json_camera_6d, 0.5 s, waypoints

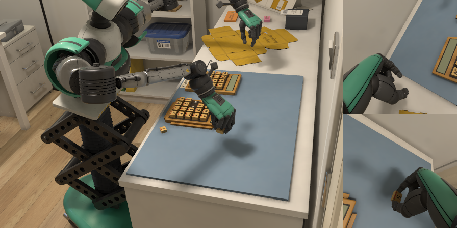R 166 47 1314, 0 80 60, 84 33 -44, 11, tips 15 28 124, 15 63 125, 7 45 63, -10 42 56, -22 41 51. L 329 -306 1696, 8 83 55, -60 -40 69, 15, tips 15 -26 124, 15 -68 126, 6 -43 74, -10 -41 65, -21 -39 60. Base. Camera 844, -9 -83 -55
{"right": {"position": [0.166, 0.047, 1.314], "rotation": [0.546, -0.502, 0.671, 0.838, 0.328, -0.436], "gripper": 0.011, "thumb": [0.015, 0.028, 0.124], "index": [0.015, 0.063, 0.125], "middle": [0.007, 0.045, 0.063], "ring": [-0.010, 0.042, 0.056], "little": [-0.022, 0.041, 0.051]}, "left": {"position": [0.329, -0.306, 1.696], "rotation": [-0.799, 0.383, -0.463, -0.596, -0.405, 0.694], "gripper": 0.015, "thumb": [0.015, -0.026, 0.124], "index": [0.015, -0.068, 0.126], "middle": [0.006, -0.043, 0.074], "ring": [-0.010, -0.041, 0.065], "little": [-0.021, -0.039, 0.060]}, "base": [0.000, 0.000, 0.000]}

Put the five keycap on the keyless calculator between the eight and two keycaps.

{"right": {"position": [0.118, -0.018, 1.418], "rotation": [-0.359, -0.479, 0.801, 0.928, -0.092, 0.361], "gripper": 0.000, "thumb": [0.016, 0.043, 0.121], "index": [0.017, 0.050, 0.121], "middle": [0.007, 0.045, 0.063], "ring": [-0.010, 0.042, 0.056], "little": [-0.021, 0.041, 0.051]}, "left": {"position": [0.329, -0.306, 1.696], "rotation": [-0.799, 0.384, -0.463, -0.596, -0.405, 0.694], "gripper": 0.015, "thumb": [0.015, -0.026, 0.124], "index": [0.015, -0.069, 0.125], "middle": [0.006, -0.043, 0.074], "ring": [-0.010, -0.041, 0.065], "little": [-0.021, -0.039, 0.060]}, "base": [0.000, 0.000, 0.000]}
